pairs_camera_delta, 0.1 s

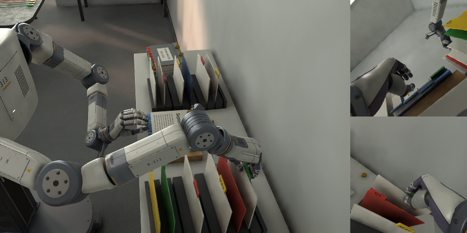R 185 136 813, 17 73 67, 97 -26 3, 0, tips 15 39 124, 22 52 125, 5 52 125, -12 52 122, -27 54 109. L -109 32 1090, 100 -5 5, -1 63 78, 17, tips 15 -29 124, 21 -61 126, 4 -61 125, -13 -61 121, -27 -63 109. Base. Camera 818, 0 -76 -65

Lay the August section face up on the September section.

R: position x=-11 y=-49 z=-17 rotation rx=+0.0 ry=+1.4 rz=-5.4 thumb thumb_x=+5 thumb_y=+39 thumb_z=-22 index index_x=-3 index_y=-19 index_z=-10 middle middle_x=+0 middle_y=-9 middle_z=-4 ring ring_x=+1 ring_y=-8 ring_z=-4 little little_x=+1 little_y=-3 little_z=-1 | L: position x=-26 y=-20 z=-19 rotation rx=-1.0 ry=-4.0 rz=+3.1 grip=-2 thumb thumb_x=+0 thumb_y=-3 thumb_z=+0 index index_x=-1 index_y=+0 index_z=+0 middle middle_x=+0 middle_y=+0 middle_z=+0 ring ring_x=+0 ring_y=+0 ring_z=+0 little little_x=+0 little_y=+0 little_z=+0 | base forward=+0 left=+0 turn_left=+0.0
